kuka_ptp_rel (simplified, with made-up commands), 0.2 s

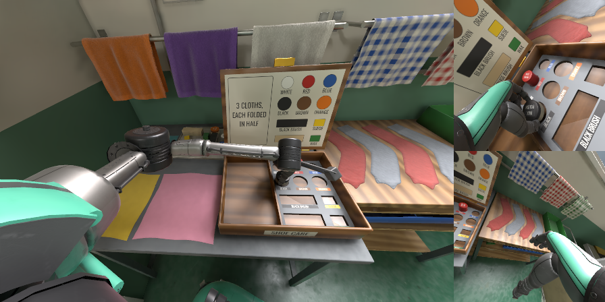R joints 50 113 -18 122 105 -69 24, 404 -377 340, 0 0 -100, 100 0 0, 96, tips 15 -12 123, 21 106 124, 4 106 125, -13 107 122, -28 104 102. L joints 77 29 -85 105 35 -82 72, 520 26 48, 0 8 -100, -100 6 0, 27, tips 15 -18 124, 15 -74 125, 6 -45 63, -10 -43 56, -22 -42 51. Torso joints 234. Base. Head 26 35. Camera 138 38 491, 65 36 -67, 43 -90 -6

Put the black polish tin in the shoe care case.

L: PTP_REL {A1 -0.37, A2 -0.29, A3 -0.23, A4 -0.54, A5 -0.45, A6 0.40, A7 0.10}
L: GRIP(11.4)
